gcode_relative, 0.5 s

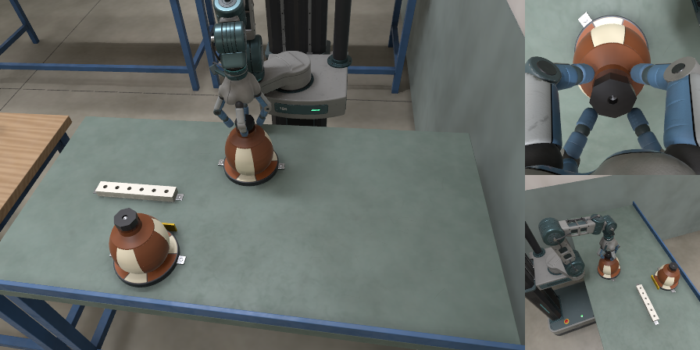R 399 -92 1035, -1 1 -100, -16 99 1, 65, tips 0 -42 157, 42 0 157, 0 42 157, -42 0 157. Base. Camera 1253 164 1785, -65 -17 -74, -16 98 -9

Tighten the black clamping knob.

G91 G1 X0.2 Y-0.3 Z0.5 A0.1 B0.2 C32.7 S50.5
M100 (thumb) 0.0 6.9 0.0
M100 (index) -7.6 0.0 0.0
M100 (middle) 0.0 -8.5 0.0
M100 (ring) 7.8 0.0 0.0
